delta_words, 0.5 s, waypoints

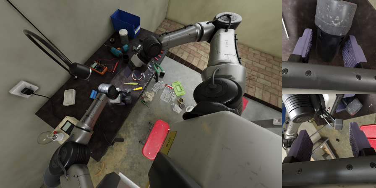R -52 449 294, -59 72 -37, 59 69 41, 68. L -138 654 211, 31 95 -1, -2 0 -100, 57. Camera 680, 0 93 36, 100 0 0

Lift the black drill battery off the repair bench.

R left 1 L down 4 tipaway 0 close 56
